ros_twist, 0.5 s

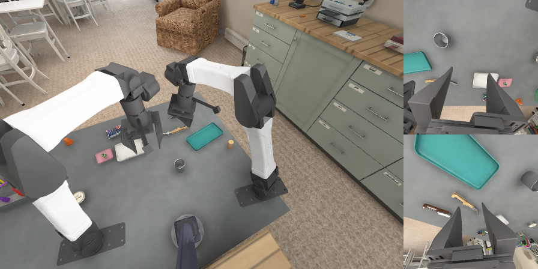R 396 -107 100, 4 25 -97, -93 36 5, 46. L 262 70 158, 0 2 -100, -2 100 2, 75. Camera -88 -21 638, 59 -17 -79, -28 -96 0

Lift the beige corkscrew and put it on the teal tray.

right_twist: {linear: {x: 0.081, y: 0.027, z: -0.069}, angular: {x: 0.15, y: -0.13, z: 0.91}}
right_gripper: {position: 0.046}
left_twist: {linear: {x: 0.000, y: 0.000, z: 0.000}, angular: {x: 0.00, y: 0.00, z: 0.00}}
left_gripper: {position: 0.075}
